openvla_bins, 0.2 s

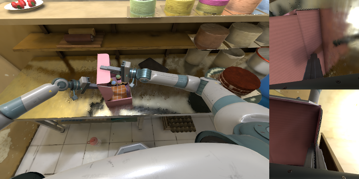R -191 -127 591, -98 -18 3, 8 -59 -80, 2. L -239 -19 740, 68 4 74, -64 54 55, 0. Base. Head -12 54. Camera 659, 0 -58 -81

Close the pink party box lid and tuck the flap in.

127 126 125 133 151 112 0 128 128 128 128 128 128 1 128 128 128 128 128
